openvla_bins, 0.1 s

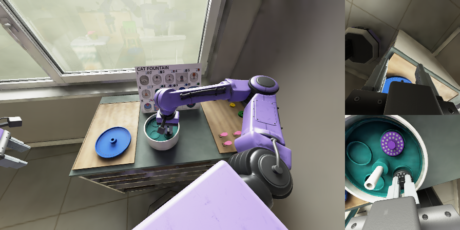R -20 78 581, 0 64 77, 100 5 -4, 12. L -550 149 418, 0 64 77, -52 -66 55, 58. Base. Head -32 50. Camera 613, 0 -64 -77

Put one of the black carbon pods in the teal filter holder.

128 130 131 128 128 128 0 128 128 128 128 128 128 158 128 128 128 128 128
